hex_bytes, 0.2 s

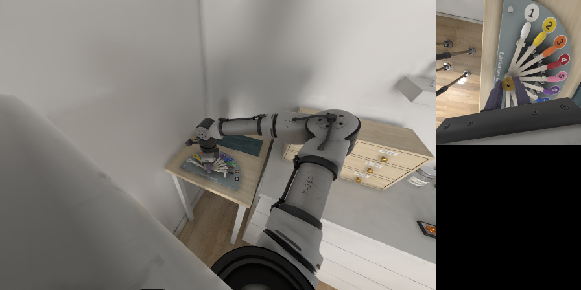R -41 555 430, 0 100 1, 3 -1 100, 25. Camera 1419, 0 70 72, 100 0 0

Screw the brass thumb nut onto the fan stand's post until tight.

800800800800800800A31
